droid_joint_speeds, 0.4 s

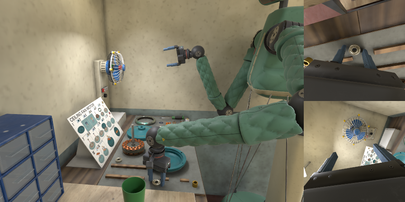R joints 19 -6 -27 134 -21 -76 78, 701 1 1346, 98 11 -17, -10 -42 -90, 110. L joints 14 71 -41 97 67 -68 -84, 591 621 851, 0 0 -100, 97 -26 0, 50. Torso joints 900. Base. Camera 401 1270 1403, 30 -92 -27, -95 -31 0

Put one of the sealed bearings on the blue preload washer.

[0.00, 0.00, 0.00, 0.00, 0.00, 0.00, 0.00, 0.00, 0.00, 0.00, 0.00, 0.00, 0.00, 0.00, 0.00, 0.91, 0.000, 0.000, 0.000, 0.000]
